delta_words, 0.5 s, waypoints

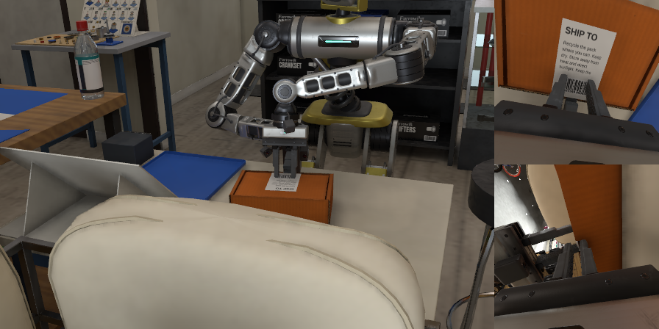R 83 562 1308, -20 11 -97, 2 99 10, 13. L 74 552 1266, -4 98 -17, -98 0 20, 32. Base. Camera 640, -2 38 92, 100 4 0

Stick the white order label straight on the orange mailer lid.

R left 1 near 1 tipaway 0 L left 3 down 2 near 16 tipleft 1 B500500500
